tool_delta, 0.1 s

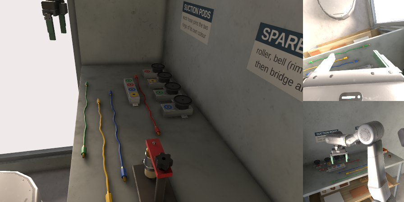R -364 209 868, 0 100 0, -2 0 100, 110. Base. Camera 483, 3 50 87, 100 -6 0

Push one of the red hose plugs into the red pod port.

R501500499 B502500502
